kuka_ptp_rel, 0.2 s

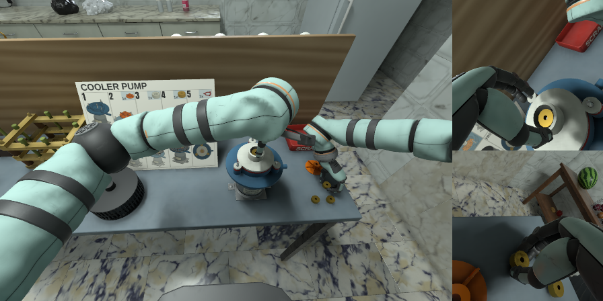R joints 82 60 -99 83 -121 117 -34, 450 -356 15, 0 0 -100, -83 -55 0, 17, tips 13 25 104, 20 55 105, 5 54 105. L joints 87 15 -57 99 89 -129 123, 462 -102 209, 0 1 -100, -99 17 0, 50, tips 13 -8 104, 20 -70 105, 5 -70 105. Torso joints 230. Base. Head -2 41. Camera 151 -6 551, 65 -3 -76, -4 -100 0

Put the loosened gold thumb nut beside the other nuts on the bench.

R: PTP_REL {A1 -0.19, A2 -0.11, A3 0.03, A4 -0.27, A5 0.02, A6 -0.18, A7 -0.08}
R: GRIP(18.5)
R: SET_thumb({thumb_x -0.9, thumb_y -5.1, thumb_z 1.0})
R: SET_index({index_x 0.1, index_y 4.1, index_z 1.1})
R: SET_middle({middle_x 0.0, middle_y 3.0, middle_z 1.0})
L: PTP_REL {A1 0.03, A2 -0.21, A3 -0.07, A4 -0.23, A5 -0.10, A6 0.03, A7 -0.04}
L: GRIP(49.8)
